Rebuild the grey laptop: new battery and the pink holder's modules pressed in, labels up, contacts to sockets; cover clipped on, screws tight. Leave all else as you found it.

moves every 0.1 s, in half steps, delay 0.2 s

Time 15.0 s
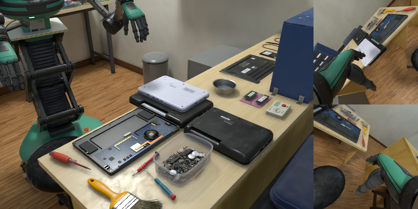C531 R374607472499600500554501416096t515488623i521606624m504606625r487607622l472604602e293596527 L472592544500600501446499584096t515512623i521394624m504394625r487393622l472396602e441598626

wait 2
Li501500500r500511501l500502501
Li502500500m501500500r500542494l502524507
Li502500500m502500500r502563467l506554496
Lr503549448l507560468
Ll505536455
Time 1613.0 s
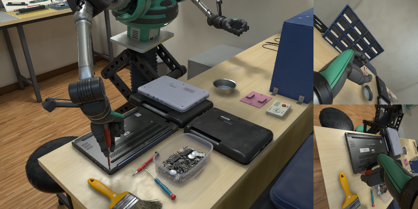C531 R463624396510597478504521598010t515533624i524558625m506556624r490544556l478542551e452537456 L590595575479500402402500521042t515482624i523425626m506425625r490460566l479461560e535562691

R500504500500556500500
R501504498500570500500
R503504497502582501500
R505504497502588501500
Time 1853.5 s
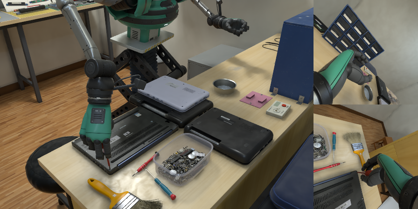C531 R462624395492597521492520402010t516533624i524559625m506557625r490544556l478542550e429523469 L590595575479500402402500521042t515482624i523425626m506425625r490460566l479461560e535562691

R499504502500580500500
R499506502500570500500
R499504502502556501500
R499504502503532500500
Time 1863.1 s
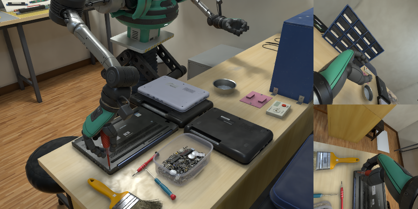C531 R463624396518597513403520483010t516533624i525559625m506557625r490544556l478542550e434544462 L590594575479500402402500521042t515482624i523425626m506425625r490460566l479461560e535562691

R500504503502564501500
R500504503500544500500t501517494i498492497m499495498
R500504503500520500500
hold
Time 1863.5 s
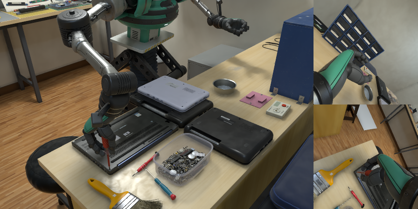C531 R463624396522597502409520536010t516533624i525559625m506557625r490544556l478542550e438559461 L590595575479500402402500521042t515482624i523425626m506425625r490460566l479461560e535562691

hold
R500504500502504501500
R500504500502516501500
R500504500501530498500
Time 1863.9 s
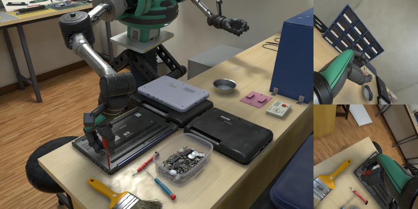C531 R463624396523597500412520544010t516533624i525559625m505556625r490544556l478542550e438560461 L590595575479500402402500521042t515482624i523425626m506425625r490460566l479461560e535562691

R502504501501546498500
R502504501500558500500
R503504500500572500500
R503504500502582501500
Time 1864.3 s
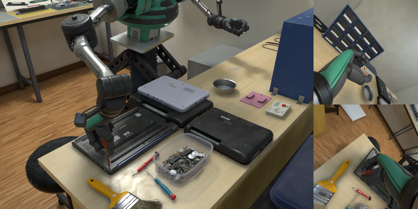C531 R463624396522597496423520561010t516533624i525559625m505556625r490544556l478542550e441563460 L590595575479500402402500521042t515482624i523425626m506425625r490460566l479461560e535562691

R503504500503584500500
R503504500501582498500
R503504500501572498500
R502504501500556500500
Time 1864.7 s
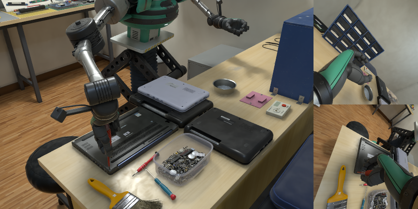C531 R463624396516598485466520592010t516533624i525559625m505556625r490544556l478542550e445566459 L590595575479500402402500521042t515482624i523425626m506425625r490460566l479461560e535562691

R500504500500532500500
hold
hold
R500492500
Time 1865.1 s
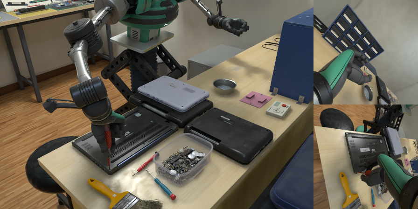C531 R463624396508597479505521598010t516533624i525559625m505556625r490544556l478542550e443566460 L590594575479500402402500521042t515482624i523425626m506425625r490460566l479461560e535562691

R500482500500494500500
R498484499500458500500
R500492500500418500500
R500498500500398500500
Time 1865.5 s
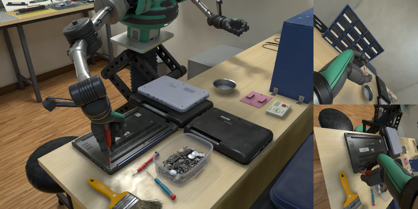C531 R463623396509597479504520598010t516533624i525559625m505556625r490544556l478542550e442565460 L590594575478500402402500522042t515482624i523425626m506425625r490460566l479461560e535562691

R498500499499394502500
R498500499499394502500
R498498499500394500500t500517494i498491497
R498498499500394500500
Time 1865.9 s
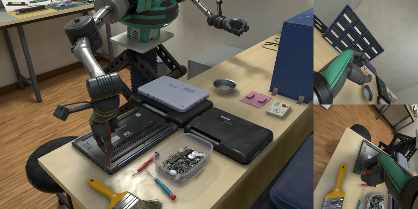C531 R464622396520597489443520579010t516533624i525559625m505556625r490544556l478542551e443563459 L590595575479500402402500521042t515482624i523425626m506425625r490460566l479461560e535562691

R498500499500394500500
R500500497500394500500
R500498497498394499500
R500498497498394499500
